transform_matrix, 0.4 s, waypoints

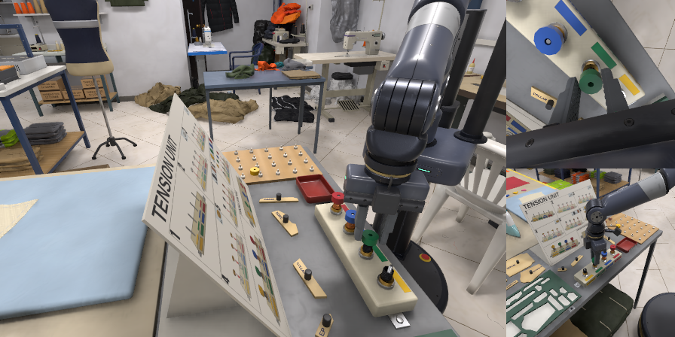R 624 94 79, 1 0 -100, -45 89 0, 28. Base. Camera 1023 185 419, -64 -58 -50, -66 75 -2
matrix: -0.895 -0.446 0.006 0.624 -0.446 0.895 0.002 0.094 -0.006 0.000 -1.000 0.079; gripper: 0.028
base: 0.000 0.000 0.000

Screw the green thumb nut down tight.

matrix: -0.920 -0.391 0.003 0.624 -0.391 0.920 0.003 0.093 -0.004 0.001 -1.000 0.079; gripper: 0.040
